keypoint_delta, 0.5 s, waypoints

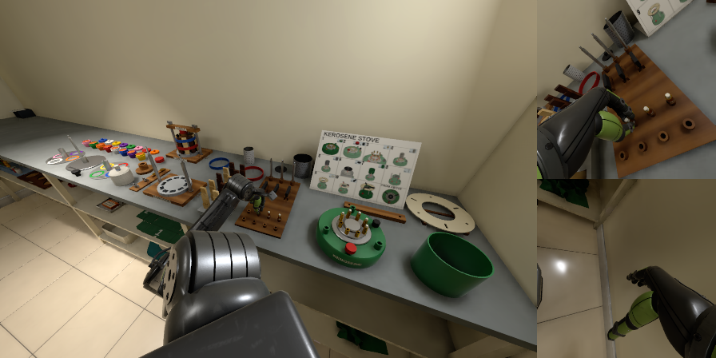R 319 926 -304, -1 97 -22, 88 12 46, 96, tips 15 -12 123, 21 106 124, 4 106 125, -13 107 122, -28 104 102. L -41 533 539, 0 100 1, -32 1 -95, 4, tips 16 -37 124, 24 -55 125, 7 -57 125, -10 -40 60, -21 -40 54. Base. Head 66 35. Camera 1437, 0 57 82, 100 0 0

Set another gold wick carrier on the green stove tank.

R501500500t500500500i500500500r500500500 L530460510501500504499500496t500491497i499502499m500504498r500499497l500499498 B501500500
